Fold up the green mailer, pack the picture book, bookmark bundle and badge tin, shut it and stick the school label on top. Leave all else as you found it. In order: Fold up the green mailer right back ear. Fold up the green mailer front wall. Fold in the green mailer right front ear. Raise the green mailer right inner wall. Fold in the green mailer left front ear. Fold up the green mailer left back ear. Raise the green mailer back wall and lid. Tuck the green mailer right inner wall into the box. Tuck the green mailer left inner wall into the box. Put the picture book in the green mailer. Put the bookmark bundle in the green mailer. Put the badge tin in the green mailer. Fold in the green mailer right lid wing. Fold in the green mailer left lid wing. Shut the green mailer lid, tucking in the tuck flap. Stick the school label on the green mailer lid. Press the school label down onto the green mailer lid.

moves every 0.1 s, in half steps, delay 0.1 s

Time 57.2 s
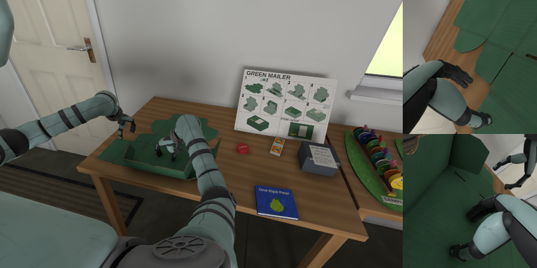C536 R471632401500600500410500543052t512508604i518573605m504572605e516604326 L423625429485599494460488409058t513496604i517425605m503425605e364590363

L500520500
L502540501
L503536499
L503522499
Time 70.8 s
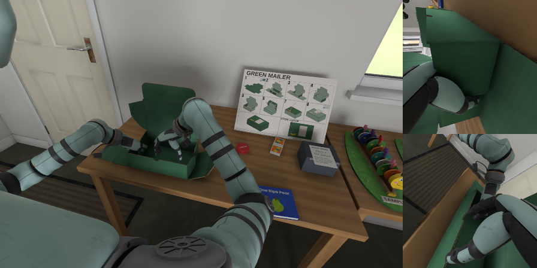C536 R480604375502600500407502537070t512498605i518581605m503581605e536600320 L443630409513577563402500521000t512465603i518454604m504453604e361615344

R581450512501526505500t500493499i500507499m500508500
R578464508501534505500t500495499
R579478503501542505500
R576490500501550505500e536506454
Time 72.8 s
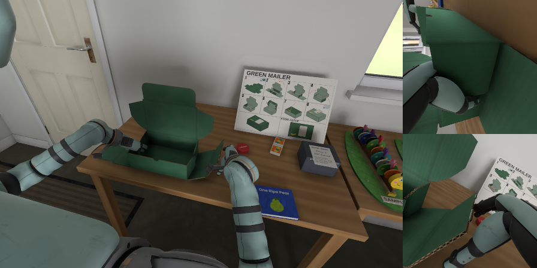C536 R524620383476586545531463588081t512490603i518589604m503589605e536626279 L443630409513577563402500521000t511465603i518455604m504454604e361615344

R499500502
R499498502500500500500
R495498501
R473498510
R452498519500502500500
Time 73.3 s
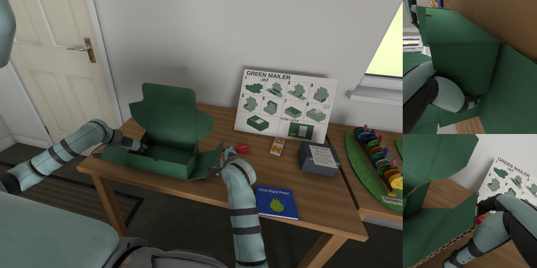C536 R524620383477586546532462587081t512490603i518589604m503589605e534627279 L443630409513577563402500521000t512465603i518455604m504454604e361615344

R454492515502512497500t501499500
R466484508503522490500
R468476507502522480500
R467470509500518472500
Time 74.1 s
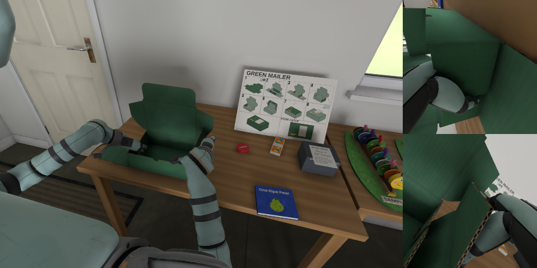C536 R509613389506586551535451580081t512489603i518589604m503589605e517630291 L443630409513577563402500521000t512465603i518455604m504454604e361615344

R477494508505482491500t502501501i499500500m500499500
R491498504i500503499
Rt503493498
R497500501500500500500
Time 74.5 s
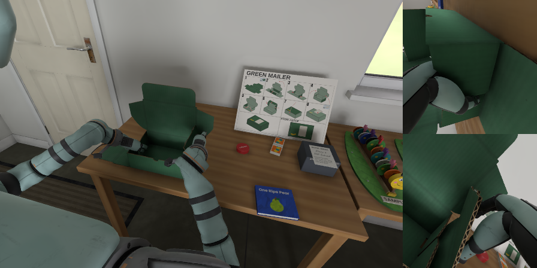C536 R503612391506584554521446581079t510495605i517586605m503587606e522628292 L443630409513577563402500521000t512465603i518455604m504454604e361615344

Rt504495499
R496500500500496500500t505496499i500499500m500499499 Lt504483492i499510495m500505497
R483498506499480495500m500499500 Lt505473485i499517492m500508496
R469498510497462489500t503502501i500497501m500498500 Lt506472484i499517491m500509495
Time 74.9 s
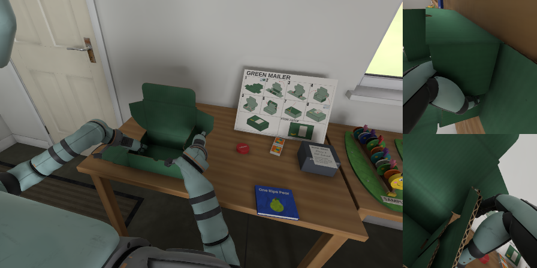C536 R503612391506584555519445582081t511491603i518587605m503588605e522628292 L443631409513577563402500521000t512465603i518455604m504454604e361615344

R471502511496448491500t501503501m500498500 Li499518491
R479504509493442496500t501506501i500496500m500497500 Lt506472484
R484504507489442499500t501510502i500495501
R487504506487444499500t501524503i500485502m500493501
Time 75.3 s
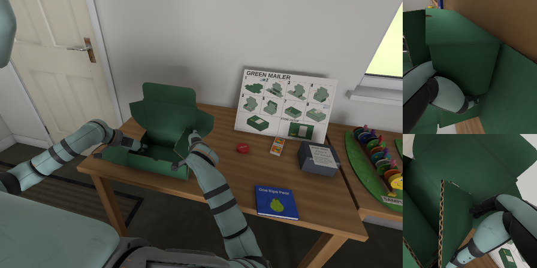C536 R497612393492585551485448584080t512492604i517585605m503585605e537620294 L443631409513577563402500521000t511464603i517455604m503454604e361615344

R488504505484446496500t502537499i500476501m500488500
R490504506483446493500t503538496i500475500m500487500
R490506506483448490500t504531494i501480498m500490499
R491506504482450487500t507534487i501473492m500483497
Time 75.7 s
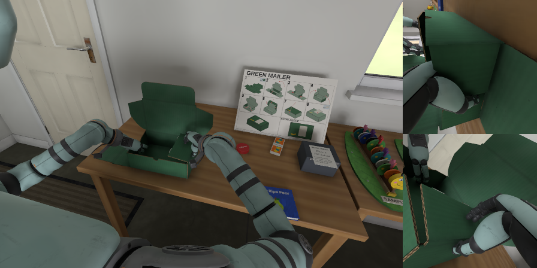C536 R495614393478591535449458576042t509516606i516567607m504574605e552603301 L443630409513577563402500520000t512464603i518455604m503455604e361615344

R489506503481450485500t506529488m500479496 L497510501
R487506502482450478500t505520492i500485495m500485498 L499506502500500500500
R489508503490452473500t504508497i499497499m500498500 L502502501
R490510501499456469500t502498501i500505502m500502502 L501498498
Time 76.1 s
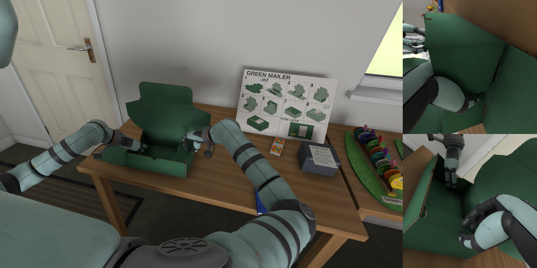C536 R494616393480597515420475555010t511530602i518549603m503556603e553592311 L443630409513576563402500520000t512464603i518454604m503455603e361615343

R492514502511464472500t501484502i500517503m500511502 L501498498
R495520504520474477500t500489502i500510502m500504502
R501522505528486484500t501485501i500512501m500507501 L501500498499500502500
R507524508531498490500t500495500i500504500m500500501
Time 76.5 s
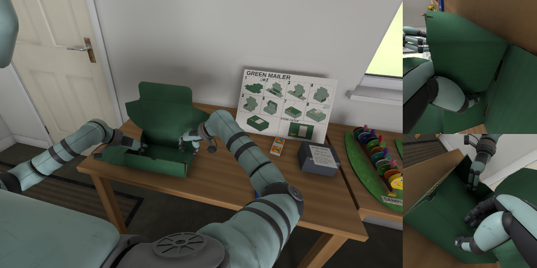C536 R494618395495598519405490530031t512519604i518562605m503562605e549589317 L443630409514576563402501520000t513464603i518454605m503455603e361615344

R510528510529504494500t500497500i500505500m500502500
R510530510528504495500t500505500i500501500m500499500
R507528511527504497500t500511499i500494500m500497499 L500500500
R506526510523504497500
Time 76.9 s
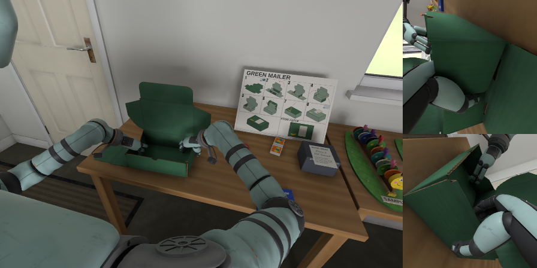C536 R496623398500592540405488528040t513514605i518568605m503566606e550596311 L443630409513577563402500520000t513464603i518454605m503455603e361615344

R505520507520502498500 Lt503473484i498520489
R507514504516502500500t501505499i500495499m500497499
R506512501508502502500t501505499i500493499m500496500
R505508499502502504500t501505499m500496500
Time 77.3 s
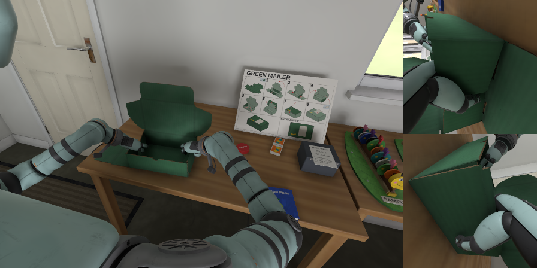C536 R497627400501584554405484527027t513524604i518564605m503564605e549602307 L443630409513577563402500520000t513464603i518454605m503455604e361615344

Rt500505499i500493499m500496500
Rt500505499i500492499m500495499
Rt501506499
Rt501507498i499491499m500495499
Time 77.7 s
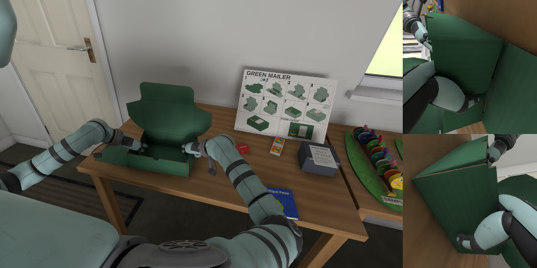C536 R497628400500583555405482527023t513527603i518563605m503563605e549603306 L443630409513577563402500520000t513464603i518454605m503455604e361615344

Rt501507498m500495499
Rt502510497i499489498m500492498
Rt502511497i500489498
Rt501506498i500492498m500495499
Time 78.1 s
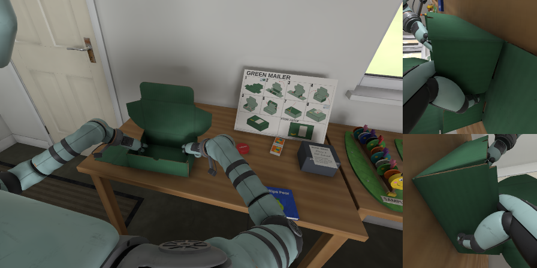C536 R497628400500583555405482527020t513528603i517561605m503561605e549603306 L443630409513577563402500520000t513464603i518454605m503455603e361615344

Rt501504499i500494499
R502502501
R499502513499494497500t502513495i499488497m501493498
R497502526498488492500t503516494i499486497m501492498
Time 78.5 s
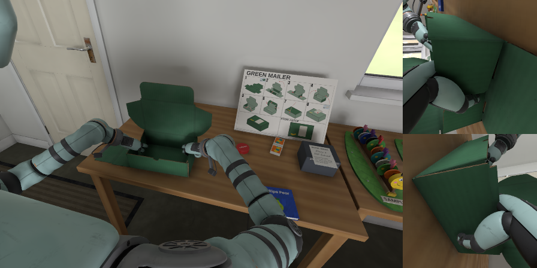C536 R497628401500584555405482527020t512528603i518560605m503561605e548603306 L443630409513577563402500520000t513464603i518454605m503455604e361615344

R498504520497490489500t503519493i500486496m500491498
R500504507495496488500t503520493m500492498
R500504500496500486500t503520492i500487496m500492498 L500500500501502498500t502473484i498520489
R501504498496500486500t503520491i499487496
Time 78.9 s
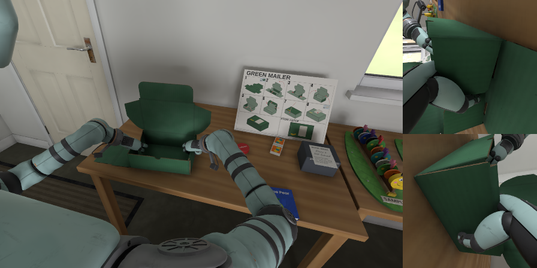C536 R498628404504585553403491521013t513530603i518556604m504557604e547599311 L443630409513577563402500520000t513464603i518454605m503456603e361615344

R501504498497500489500t503521491i499486496m500491498
R501502498t503521491i499486495m500491497
Rt503521490i499485495m500491497
R499502497498500499500t504522489i499484494m500490496
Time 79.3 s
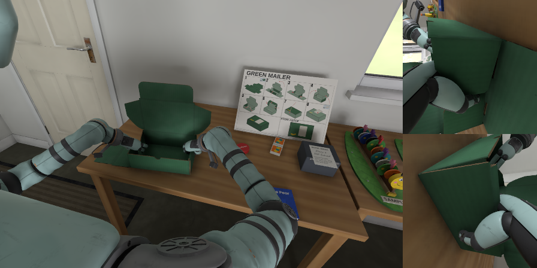C536 R498629404509585553402497521009t513533602i518554604m503555604e547598312 L443630409513577563402500520000t513464603i517454605m503455603e361615344

Rt504523489i500483494
Rt504524488i500483494m501489496
Rt505525487i500482493 L498500499
Rt505526486m501489496
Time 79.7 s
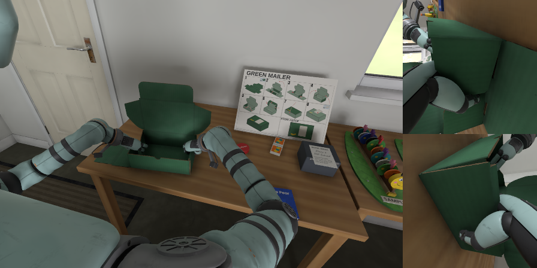C536 R498629404509585552402498521007t513534602i518553604m503554604e547598312 L443630409513577562402500520000t513464603i517454605m503455603e361615344

hold
hold
R497500501498500492500
R497500501496500486500 Lt501474484
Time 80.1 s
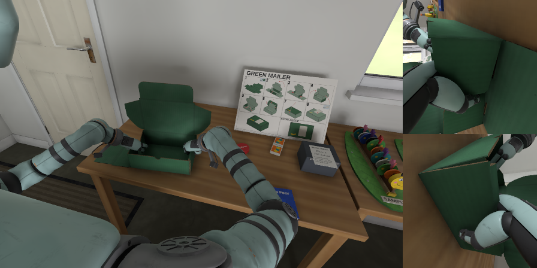C536 R498629404509585552402498521006t513534602i520552604m504553604e547598312 L443630409513577562402500520000t513464603i517454605m503455603e361615344

R497500501499500490500
hold
hold
R500498500500500507500
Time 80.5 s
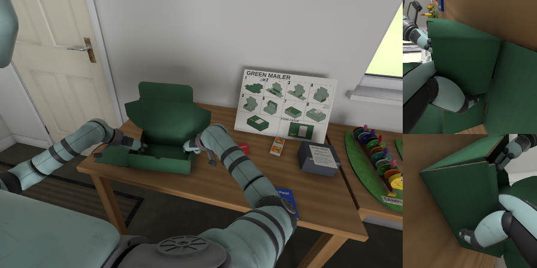C536 R498628404515584552402504521005t514535602i520552604m504553604e547597314 L443630409513577562402500520000t512464602i517454605m503455603e361615344

R502498501501500514500
R502498501501502519500
R500496500503502518500t503521489i497485494
R501496498503500511500t504524486i497483492m500489494
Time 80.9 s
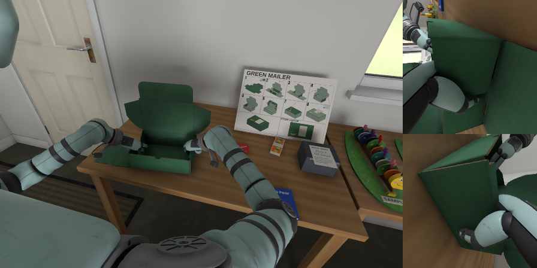C536 R499628405506585552403493521005t514535602i520552604m504553605e547599312 L443630409513577562402500520000t512464602i517454605m503455603e361615344

hold
hold
Rt503518491i497488495m500491496
Rt503515493i497490496m500492496
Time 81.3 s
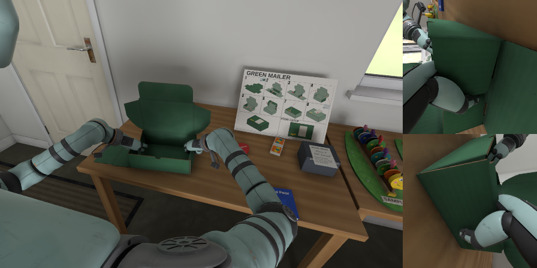C536 R499628405504585553403491521005t513535602i519551604m504554604e547599312 L443630409513577562402500520000t512464602i517454605m503455603e361615344

hold
Rt504520490i498486494m500490495
R498498499500500496500t504523487i499484493m500488494
R497498501499500490500t505525486
R497498501498500487500t505525486i499482492m500487494
R498498499499500486500
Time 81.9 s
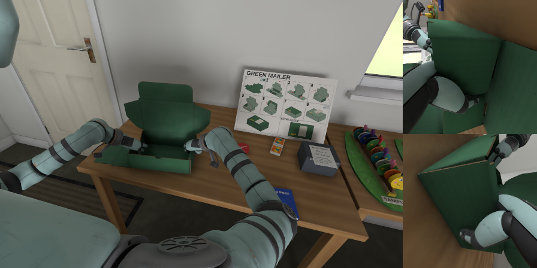C536 R499629405507585552402495521004t513535602i519551604m504553604e547598313 L443630409513577562402500520000t512464602i517454605m503456603e361615344

R498498499499500486500
R497498501500500488500 Lt500474485
R500498500500502493500
hold
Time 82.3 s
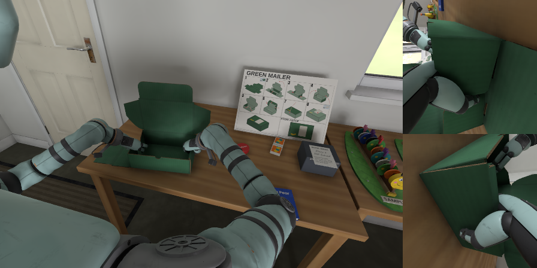C536 R498629405516585551402505521004t513535602i517551604m503552604e546596315 L443630409513577562402500520000t512464602i517454605m503456603e361615344

R500498500500500500500
hold
hold
R503504499501496510500
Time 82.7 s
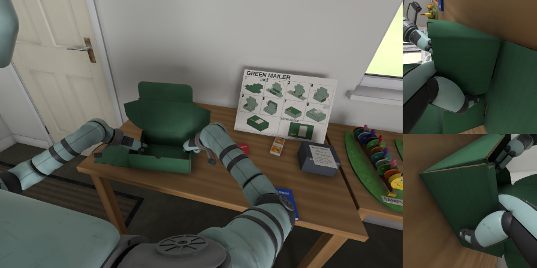C536 R498629405517585551403506521004t513535602i517551604m503552604e546596315 L443630409513577562402500520000t512464602i517454605m503456603e361615344

R502512501503492518500
R502516501503492515500
R502520501501494510500
R503524502t505527485i500483492m501491496
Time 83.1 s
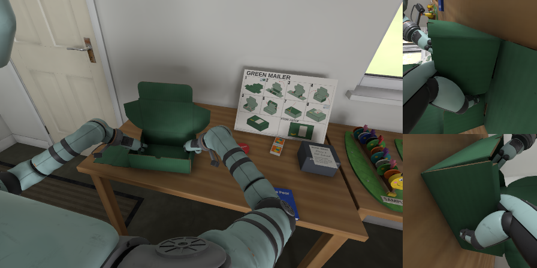C536 R498629405507585553402497517003t512535602i516550604m503551604e546598314 L443630409513577562402500520000t512464602i517454605m503456603e361615344

R503528502501498503500t504525487i500485494m501492497
R503530502t504521490i502488495m500494498
R505530503t504516494i502491497m500496499
R505532503t502506498i500497499m500499499
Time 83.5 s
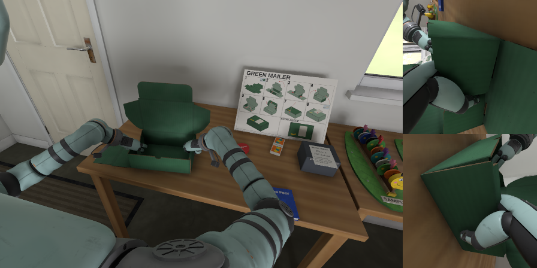C536 R498629405505586552402496517004t511534602i516549603m504551604e545598314 L442630409513577562402500520000t512464602i517454605m503456603e362615344

Rt500501500i497500500m501500500
R506532501t501500499i498501500m500501500
Rt501502499i499501500
R508528502t501502499i499501500m500501500
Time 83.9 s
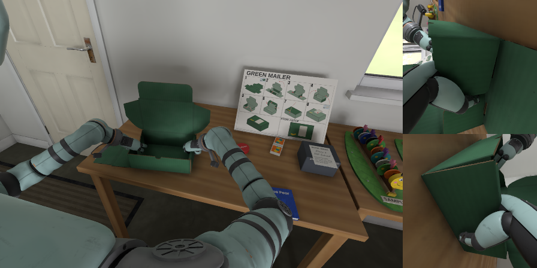C536 R497630405505586551402496517007t510530603i514549603m504551604e545598314 L442630409513577562402500520000t512464602i517454605m503456603e362615344

Rt501501499i500502500m500502500
Rt502501499i500501500m500501500
Rt502502499i500499500
Ri500498500m500499500
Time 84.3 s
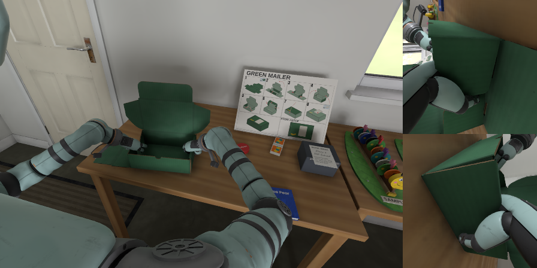C536 R497631405505586551402495517010t510529603i514551603m504553604e545598314 L442630409513577562402500520000t512464602i517454605m503456603e362615344

Rt502503499
hold
hold
R506514501504498500500t502501499i500502500m500502500 Lt499486494i500511495m501503499
